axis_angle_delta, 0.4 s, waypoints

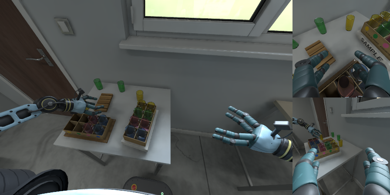R 371 -247 265, 57 79 -22, 81 -59 -2, 112, tips 19 -66 131, 19 66 131, -19 66 131, -19 -66 131. L 449 353 140, 59 -44 -68, -59 -81 1, 61, tips 19 39 131, 19 -38 131, -19 -38 131, -19 39 131. Base. Camera 129 14 628, 65 11 -75, 16 -99 0

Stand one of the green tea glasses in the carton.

right position: 0.0 0.0 0.0; rotation: 0.67 -0.61 0.41 0.1
left position: 16.3 -2.4 0.0; rotation: -0.01 -0.11 0.99 13.6; gripper: 6.2; thumb: 0.0 0.0 0.0; index: 0.0 0.0 0.0; middle: 0.0 0.0 0.0; ring: 0.0 0.0 0.0
base: 0.0 0.0 0.0
